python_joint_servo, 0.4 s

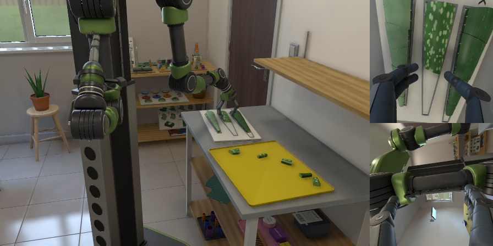R joints 54 -16 127 -2 111 1, 116 -262 1326, -57 81 14, -12 9 -99, 126, tips 0 -75 146, 12 74 147, -12 74 147. L joints 87 4 84 33 -63 123, 157 668 859, 0 0 -100, 78 62 0, 50, tips 0 34 145, 12 -34 146, -12 -33 146. Torso joints 764. Base. Camera 784 -940 1530, -45 80 -39, 87 49 0
right.servo_j([0.947, -0.278, 2.217, -0.033, 1.931, 0.015])
right.gripper.move(0.126)
right.move_thumb(0.000, -0.075, 0.146)
right.move_index(0.012, 0.074, 0.147)
right.move_middle(-0.012, 0.074, 0.147)
left.servo_j([1.517, 0.064, 1.467, 0.569, -1.097, 2.144])
left.gripper.move(0.050)
left.move_thumb(0.000, 0.034, 0.145)
left.move_index(0.012, -0.034, 0.146)
left.move_middle(-0.012, -0.033, 0.146)
torso.move(0.764)
base.move(0.000, 0.000, 0.000)

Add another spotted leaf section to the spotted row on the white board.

left.servo_j([1.372, -0.133, 1.708, 0.655, -1.302, 1.905])
left.gripper.move(0.044)
left.move_thumb(0.000, 0.031, 0.145)
left.move_index(0.012, -0.030, 0.146)
left.move_middle(-0.012, -0.030, 0.146)
